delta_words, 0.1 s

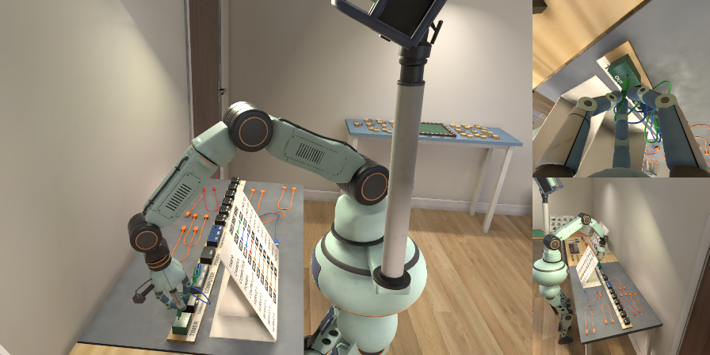R -198 751 829, 28 95 11, -40 1 92, 5, tips 0 -7 147, 15 9 146, -6 5 147. Base. Camera 843, 2 41 91, 100 -4 0

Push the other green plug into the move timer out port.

R right 0 open 2t500497499i498499500m497500500 B500500500
